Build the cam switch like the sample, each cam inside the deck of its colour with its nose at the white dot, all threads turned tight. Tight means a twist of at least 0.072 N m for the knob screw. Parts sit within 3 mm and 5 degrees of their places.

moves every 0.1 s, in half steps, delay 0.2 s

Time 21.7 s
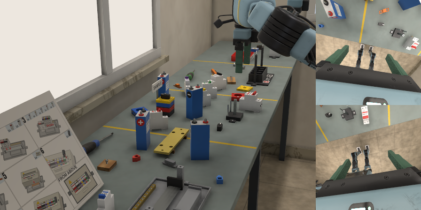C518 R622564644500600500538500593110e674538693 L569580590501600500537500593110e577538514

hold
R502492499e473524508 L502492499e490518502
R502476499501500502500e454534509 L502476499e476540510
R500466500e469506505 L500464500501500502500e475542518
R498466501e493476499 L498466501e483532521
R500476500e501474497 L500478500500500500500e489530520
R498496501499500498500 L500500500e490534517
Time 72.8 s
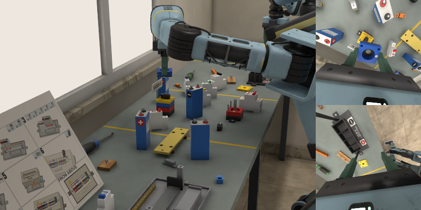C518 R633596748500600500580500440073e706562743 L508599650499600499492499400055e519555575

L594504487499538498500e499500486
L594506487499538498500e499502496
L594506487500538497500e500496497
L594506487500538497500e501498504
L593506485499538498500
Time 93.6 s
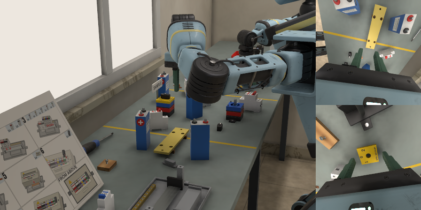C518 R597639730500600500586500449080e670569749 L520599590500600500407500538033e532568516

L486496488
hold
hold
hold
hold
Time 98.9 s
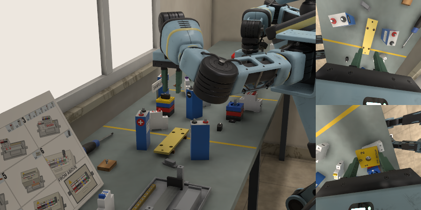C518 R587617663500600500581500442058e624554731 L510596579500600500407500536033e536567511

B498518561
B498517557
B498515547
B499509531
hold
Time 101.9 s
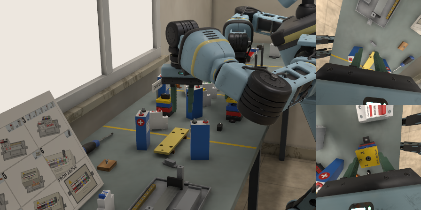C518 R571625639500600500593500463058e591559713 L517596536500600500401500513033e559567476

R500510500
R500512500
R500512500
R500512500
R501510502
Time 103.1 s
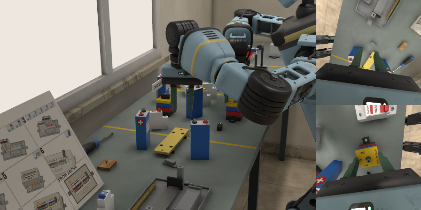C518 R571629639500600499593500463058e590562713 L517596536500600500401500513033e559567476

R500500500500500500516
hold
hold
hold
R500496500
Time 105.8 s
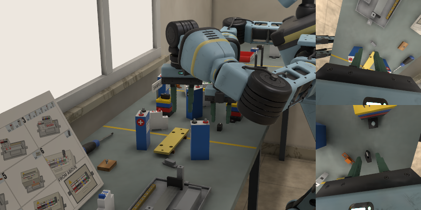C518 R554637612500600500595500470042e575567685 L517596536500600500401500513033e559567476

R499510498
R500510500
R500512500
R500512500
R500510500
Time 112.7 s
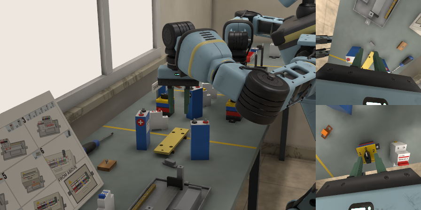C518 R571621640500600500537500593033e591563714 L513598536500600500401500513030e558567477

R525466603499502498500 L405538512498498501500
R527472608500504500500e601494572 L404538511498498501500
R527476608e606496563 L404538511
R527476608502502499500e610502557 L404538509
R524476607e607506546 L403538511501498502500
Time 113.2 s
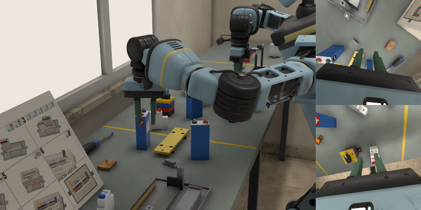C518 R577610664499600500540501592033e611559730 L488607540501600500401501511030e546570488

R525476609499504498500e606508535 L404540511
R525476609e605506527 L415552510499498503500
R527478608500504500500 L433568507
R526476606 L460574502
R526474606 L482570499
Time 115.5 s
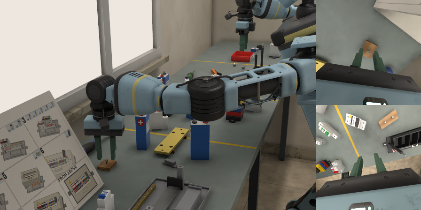C518 R593596728500600500545500589033e665564743 L460636544500600500400500508030e531580514

L500508500
hold
L498502501
L498500501500500500470
L500500500
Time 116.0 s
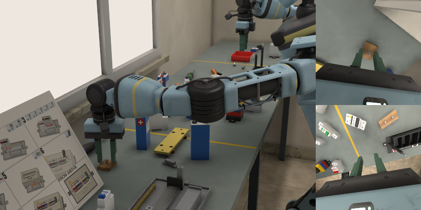C518 R593596728500600500545500589033e665564743 L460639544500600500400500508030e531581514

hold
hold
hold
hold
hold
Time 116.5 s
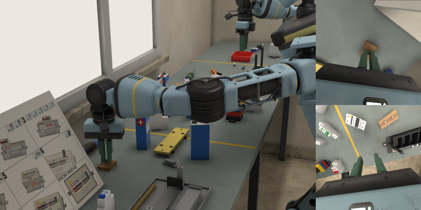C518 R593596728500600500545500589033e665564743 L459639544500600500400500508008e531581514

hold
L500468500
L501434502500496500500
L502408504500484500500
L507404506500472500500
L518412516500466500500
L534430529500462500500
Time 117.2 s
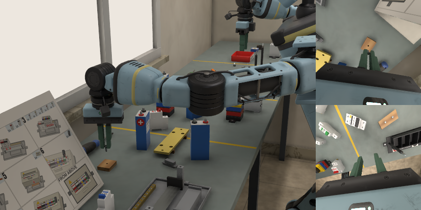C518 R593596728500600500545500589033e665564743 L460624544500600500400500500008e531576513

L553448547500462500500e511480476
L567460558500462500500
L573466564500462500500
L574468566502462499500
L575476568502462499500
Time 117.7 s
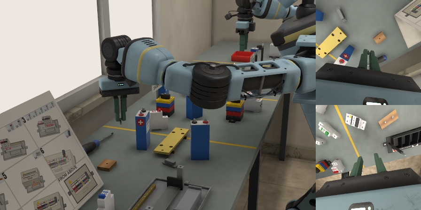C518 R593596728500600500545500589033e665565743 L473608555499600499406499466008e532569509

L576482570502462499500
L578492571502462499500e497488508
L580498570502462499500e496482511
L578504571502462499500e494486516
L578510571502462499500e489498524
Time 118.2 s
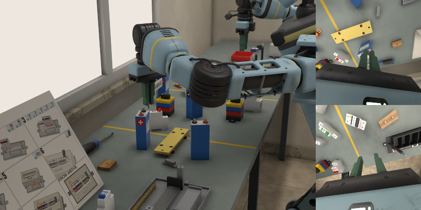C518 R593596728500600500545500589033e665564743 L494603573499600500424499436008e533568508

L578510569502462499500
L580512570499460498500
L578510571500460500500
R500500500 L578512569502462499500
L578510569502462499500
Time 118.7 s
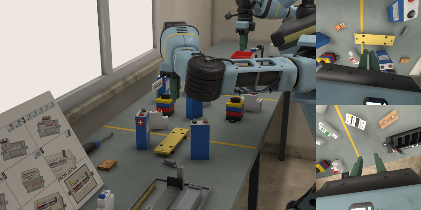C518 R593596728500600500545500589033e665565743 L515605591500600499451499413008e530567516

L578510569502462499500
L578510569500462500500e488492568
L580512570500460500500
L580510570500460500500
L578512569502462499500
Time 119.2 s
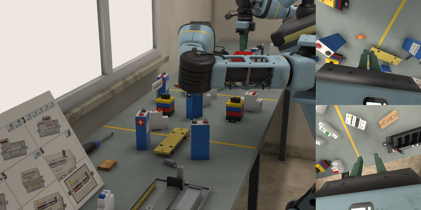C518 R593596728500600500545500589033e665564743 L537608609499600500484499401008e526567532

L578512569502462499500
L578512569502462499500
L578510569502462499500
L574510566500464500500
L562508552500470500500
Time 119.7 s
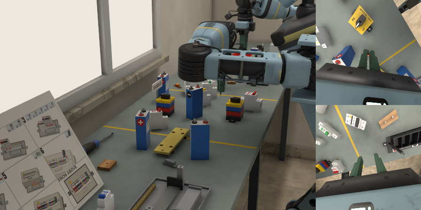C518 R593596728500600500545500589033e665564743 L558611628500600500520500402008e526566556

L544508537502478499500
L522508521
L509510507
L503510501500500500500
L503508501
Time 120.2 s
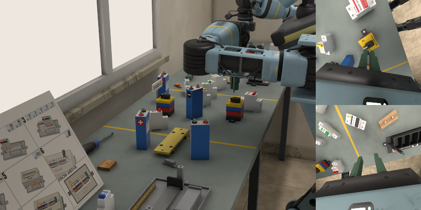C518 R593596728500600500545500589033e665564743 L571614638500600500539500408008e530566572

hold
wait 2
L500502500
L503504501
L505508502
L507510501
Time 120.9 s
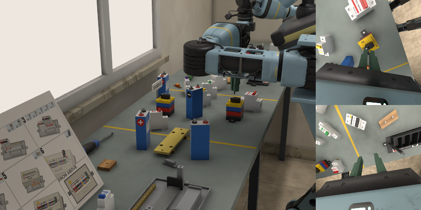C518 R593596728500600500545500589033e665564743 L571615639500600500539500408008e531567573

L504510500
L502510499500502500500
L502510499e500498500
L500510500
L500508500
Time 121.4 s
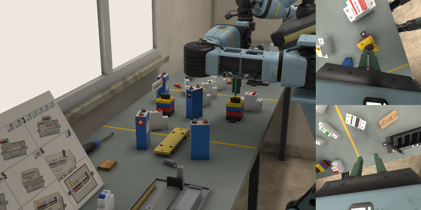C518 R593596728500600500545500589033e665564743 L572617639500600500538500407008e531568574

L500510500
L500510500
L500510500
L500510500
L500508500
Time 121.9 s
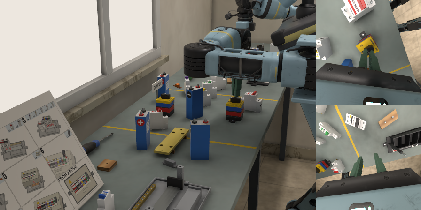C518 R593596728500600500545500589033e665564743 L573620639500600500538500407008e531569574

L500504500
hold
hold
L501502497
L501504497
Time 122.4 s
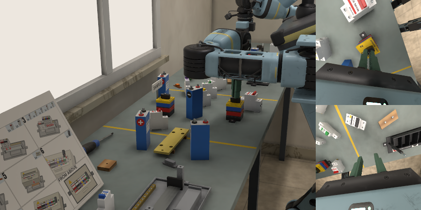C518 R593596728500600500545500589033e665564743 L572622639500600500538500407008e531570573

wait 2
L501504497498542501500
L501504497497586499500
L501504497497606499500
L501504497497608499500
L502504499498606501500
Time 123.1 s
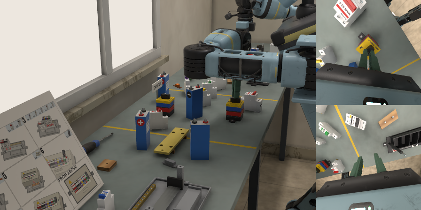C518 R593596728500600500545500589033e665564743 L572622639500600500508500400008e531570574

L502504499498606501500
L502504499499608498500
L502504499499608498500
L502504499497608499500
L502504499498608501500
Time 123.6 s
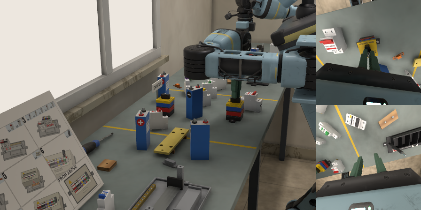C518 R593596728500600500545500589033e665564743 L572622639499600500428500430008e531571574

L502504499498608501500
L502504499499608498500
L502504499499606498500
L502504499497606499500
L502504499497608499500
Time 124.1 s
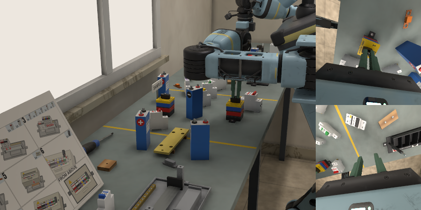C518 R593596728500600500545500589033e665564743 L572622639499600500402499522008e531571573

L502504499497610499500
L502504499499608498500
L502504499499608498500
L502504499498608501500
L502504499498608501500
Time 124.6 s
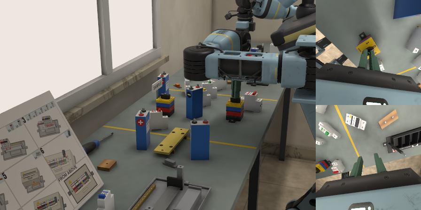C518 R593596728500600500545500589033e665564743 L572622639500600500473500596008e531571573

L502504499497606499500
L502502499497608499500
L502502499498608501500
L502502499498608501500
L501502497497606499500
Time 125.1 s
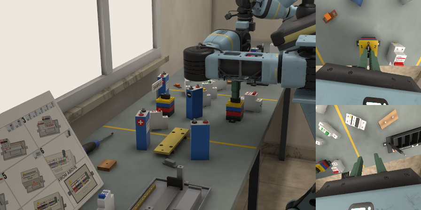C518 R593596728500600500545500589033e665564743 L572622639500600500565500576008e531571574

L501502497497600499510
L501502497498564501507
L502502499500522500500
L500502500500504500500
hold
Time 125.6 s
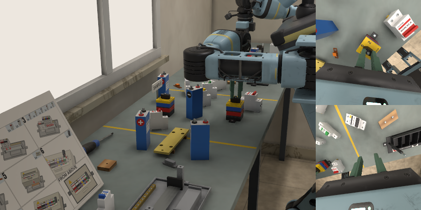C518 R593596728500600500545500589033e665564743 L572622639500600500600500500018e531572574

L500504500
L500506500
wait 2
L498502501
L498498501500492500500
L500498500500454500500e500490500
L500498500500412500500
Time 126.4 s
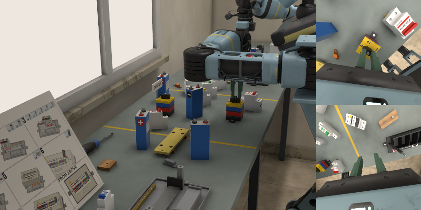C518 R593596728500600500545500589033e665564743 L573622639500600500600500498015e531572574

L500498500501392502500
L500500500503388501500
L500500500502388499500
L500500500502388499500
L500500500500388500500
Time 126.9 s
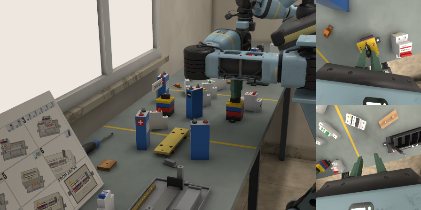C518 R593596728500600500545500589033e665564743 L573622639500600500581501558015e531571574

L500500500500388500500
L500500500500388500500e500494500
L500500500502386499500
L500500500503388501500
L500500500500390500500
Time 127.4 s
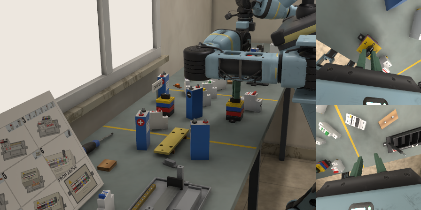C518 R593596728500600500545500589033e665564743 L573622639500600500491500600015e531571574

L500500500500388500500
L500500500500388500500
L500500500501388502500e500494500
L500500500503388501500
L500500500502388499500
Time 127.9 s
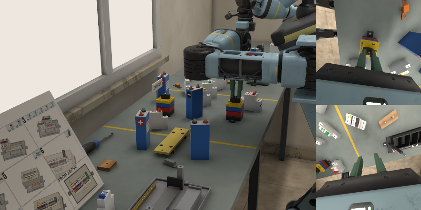C518 R593596728500600500545500589033e665564743 L573622639500600499406500533015e531571574

L500500500502388499500
L500500500500388500500
L500500500500388500500e501492502
L500500500500388500500
L500500500500388500500
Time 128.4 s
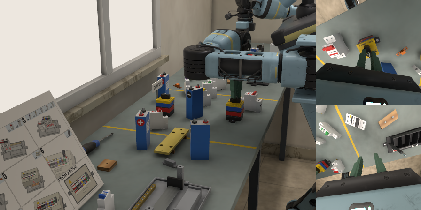C518 R593596728500600500545500589033e665564743 L572622639500600500423500436015e531571573

L500500500500388500500
L500500500501396502500
L500500500501434502500
hold
hold
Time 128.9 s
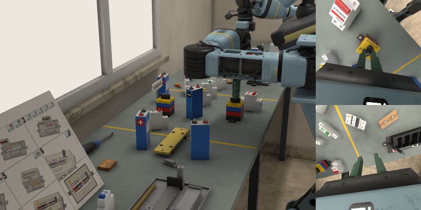C518 R593596728500600500545500589033e665564743 L572622639500600500514500401015e531570574

hold
L500500500499546498485
L500500500499592498500
L500500500500610500500
L500500500500612500500
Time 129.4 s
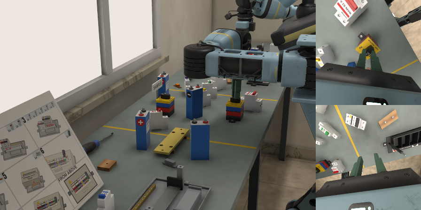C518 R593596728500600500545500589033e665564743 L572622639500600500512500401009e531570574

L500500500498612501500
L500500500498612501500
L500500500500612500500
L500500500500610500500
L502500499498610501500
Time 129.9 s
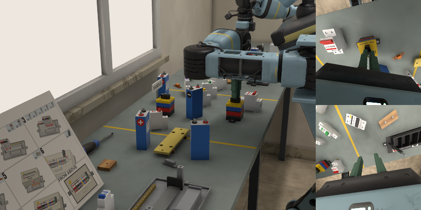C518 R593596728500600500545500589033e665564743 L572622639500600500421500439008e531570574

L502500499497612499500
L502500499497614499500
L502500499499612498500
L502500499499612498500
L502500499499612498500
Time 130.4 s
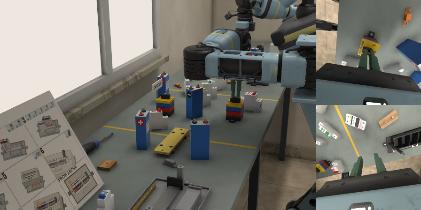C518 R593596728500600500545500589033e665564743 L572622639500600500404500527008e531571574

L502500499500612500500
L502500499498612501500
L502500499497614499500
L502500499497614499500
L504500498497610499500
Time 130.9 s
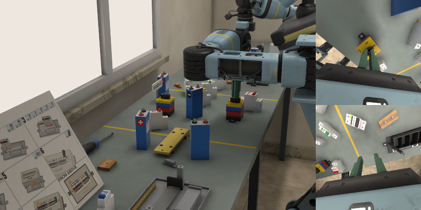C518 R593596728500600500545500589033e665564743 L572622639500600500473499596008e531571573

L504500498497612499500
L504500498497612499500
L504500498497612499500
L501500497499612498500
L501500497500598500510
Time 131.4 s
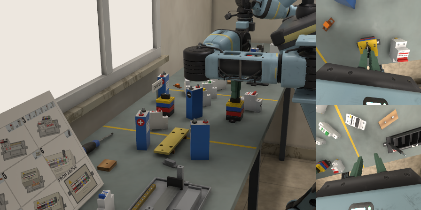C518 R593596728500600500545500589033e665564743 L572622639500600500570500571008e531571574

L501500497498520501507e501492502
L502500499500436500500
L500500500500396500500
L500500500500388500500
L500500500502388499500
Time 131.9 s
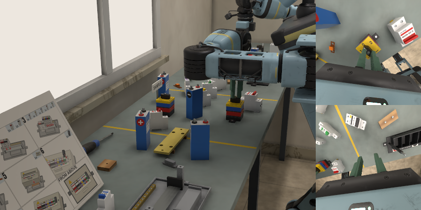C518 R593596727500600500545500589033e665564743 L573622639500600500595500530015e531571574

L500500500502388499500
L500500500500388500500e501494502
L500500500500388500500
L500500500501388502500
L500500500503388501500
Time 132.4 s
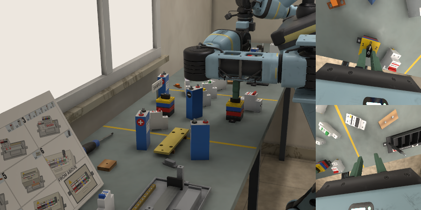C518 R593596727500600500545500589033e665564743 L573622639500600500523500597015e531571574

L500500500502388499500
L498500501502388499500
L500500500500388500500e501494502
L500500500500388500500
L500500500500388500500
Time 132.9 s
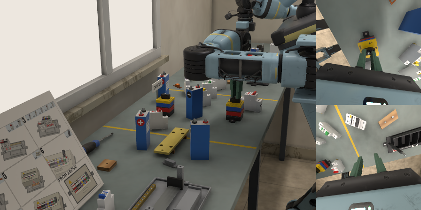C518 R593596728500600500545500589033e665564743 L572622639500600500427500569015e531571573

L500500500502388499500
L500500500503388501500
L500500500501388502500
L500500500500388500500e502494504
L500500500500388500500
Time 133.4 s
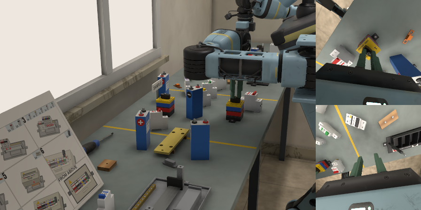C518 R593596728500600500545500589033e665564743 L572622639500600500404500472015e531571573

L500498500500388500500
L500500500500388500500
L500500500502388499500
L500500500503396501500
L500500500500434500500
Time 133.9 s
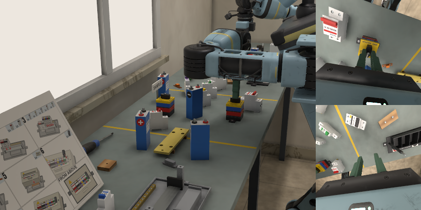C518 R593596728500600500545500589033e665564743 L572622639500600500475500403015e531570574

hold
L500500500500496500500
hold
hold
hold
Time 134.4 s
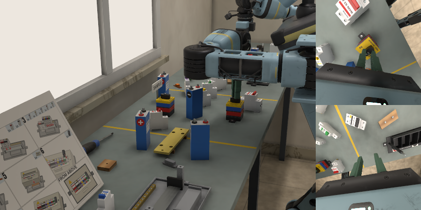C518 R593596728500600500545500589033e665564743 L572622639500600500525500403015e531570573

L500500500500508500485
L500498500500546500500
L500498500498588501500
L502500499498610501500
L502500499500612500500
